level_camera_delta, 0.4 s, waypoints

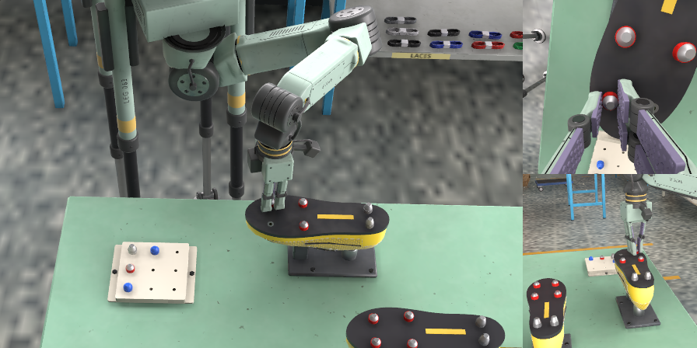R 65 1304 1067, 0 100 0, 23 0 -97, 15. Base. Camera 1460, 3 76 65, 100 -4 0

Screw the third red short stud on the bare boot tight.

R500500500500598500493 B500500500
